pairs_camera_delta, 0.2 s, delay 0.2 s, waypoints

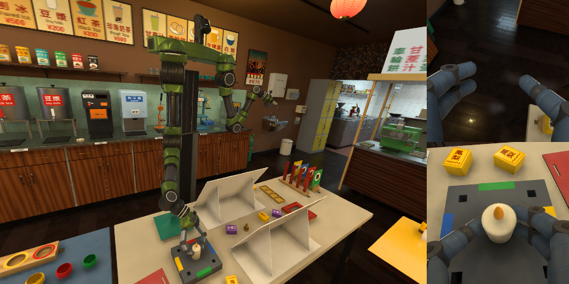R -72 449 743, 31 85 -42, -86 6 -51, 27, tips 0 -22 144, 12 22 146, -12 23 146. L 514 -308 1545, 58 41 71, 66 28 -70, 50, tips 0 34 146, 12 -33 147, -12 -33 147. Base. Camera 722, 7 -95 -31

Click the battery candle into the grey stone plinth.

R: position x=+0 y=-4 z=-1 rotation rx=-0.3 ry=+0.4 rz=+0.2 grip=-15 thumb thumb_x=+0 thumb_y=+29 thumb_z=-14 index index_x=+0 index_y=-24 index_z=-9 middle middle_x=+0 middle_y=-24 middle_z=-9 | L: position x=+0 y=+0 z=-2 rotation rx=-0.1 ry=+0.0 rz=+0.4 grip=+1 thumb thumb_x=+0 thumb_y=+0 thumb_z=+0 index index_x=+0 index_y=+0 index_z=+0 middle middle_x=+0 middle_y=+0 middle_z=+0
